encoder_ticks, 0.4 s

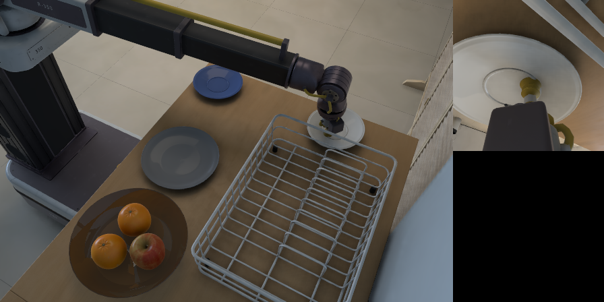R joints -6 87 214 249 7 -81 47, 1005 125 15, 9 13 -99, -65 -74 -16, 0. Torso joints 610. Camera 1085 -587 809, -29 53 -80, 88 48 0
1979,3035,214,249,2129,1130,2579,0,610

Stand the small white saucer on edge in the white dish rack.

1970,3081,208,242,2058,1127,2549,0,610
